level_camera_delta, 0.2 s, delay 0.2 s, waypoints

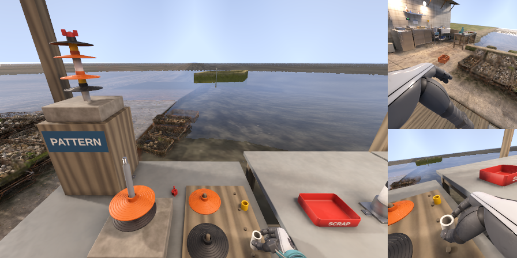R 219 556 361, -52 68 51, 70 0 72, 15, tips 15 25 125, 15 67 126, 6 44 74. L -485 187 66, -54 70 46, 65 0 76, 96, tips 15 12 123, 21 -106 124, 4 -106 125. Base. Head -16 23. Camera 604, 0 39 92, 100 0 0

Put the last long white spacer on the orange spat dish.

R500483500501499500498t500500499i500495499m500500498 L500500499 B500499500 E501500
